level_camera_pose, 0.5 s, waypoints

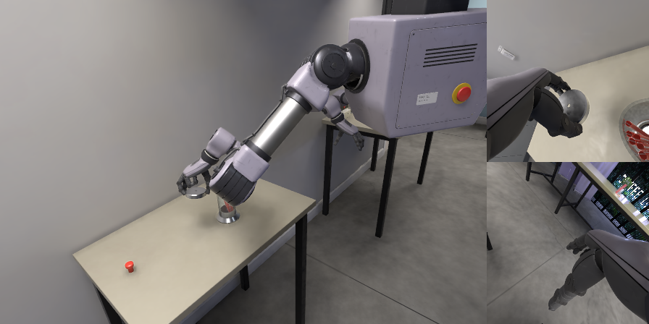R 464 629 1373, -2 100 6, 93 4 -38, 96, tips 15 -12 123, 26 105 124, 5 106 125, -16 106 122, -40 102 103. L -215 581 955, -5 99 -12, 100 4 -8, 72, tips 15 -7 124, 25 -95 127, 5 -92 125, -12 -43 56, -28 -40 51. Base. Camera 763, -3 45 89, 100 8 0
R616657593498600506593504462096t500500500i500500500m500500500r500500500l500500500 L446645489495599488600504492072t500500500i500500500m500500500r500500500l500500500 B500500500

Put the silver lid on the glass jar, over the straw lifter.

L464631502498600497600502490057t500489500m500511499l500501500
